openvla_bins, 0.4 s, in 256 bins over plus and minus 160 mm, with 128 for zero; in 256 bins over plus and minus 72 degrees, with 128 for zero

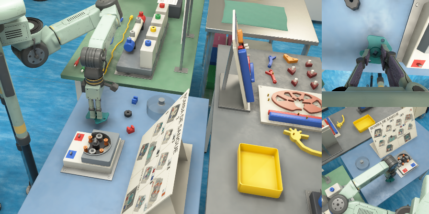R -246 16 1359, -5 76 65, -7 65 -76, 28. Base. Camera 975, 6 -75 -66

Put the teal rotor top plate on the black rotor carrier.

133 121 88 126 149 146 0 128 128 128
